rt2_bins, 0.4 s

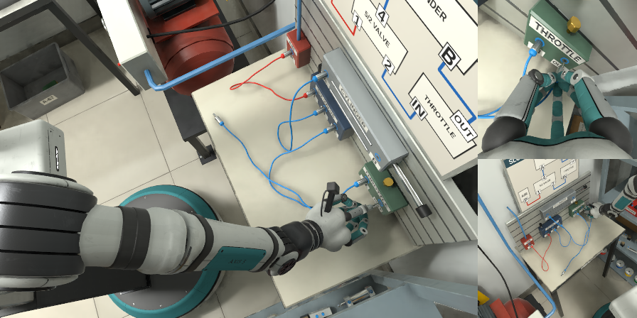R 759 -112 98, 79 16 -59, 1 -97 -25, 5, tips 0 -10 146, 10 -3 146, 6 8 145, -7 10 146, -11 -5 146. Camera 594 -171 884, -8 31 -95, 96 -23 -16

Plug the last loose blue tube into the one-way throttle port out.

0 133 129 128 128 128 128 255 128 128 128 128 128 128 128 128 128 128 128 128 128 128 128
